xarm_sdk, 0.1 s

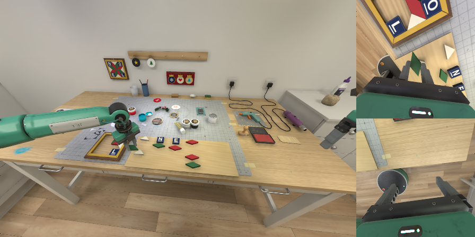R 408 -526 262, 0 0 -100, 0 -100 0, 110. L 531 256 75, 0 -1 -100, 76 -65 0, 29. Base. Camera 141 2 562, 79 3 -61, 3 -100 0
right.set_servo_cartesian([408.1, -525.6, 262.3, 179.9, 0.2, 0.0])
right.set_gripper_position(850)
left.set_servo_cartesian([531.4, 256.0, 74.8, 179.8, 0.3, 49.3])
left.set_gripper_position(221)
base.move(0.0, 0.0, 0.0)

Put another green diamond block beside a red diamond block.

right.set_servo_cartesian([408.2, -524.9, 262.5, 179.8, 0.2, 0.0])
left.set_servo_cartesian([550.3, 316.2, 67.1, 179.5, -0.1, 45.3])
left.set_gripper_position(185)
base.move(-0.1, 0.1, 0.0)
